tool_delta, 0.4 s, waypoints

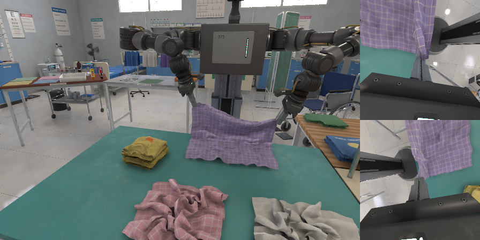R 70 297 957, 35 93 11, -23 20 -95, 2. L 460 354 863, -25 93 28, 29 -20 94, 1. Base. Camera 1277, 0 37 93, 100 0 0

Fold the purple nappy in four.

R500514500501499501498 L500491500498499500499 B500500500
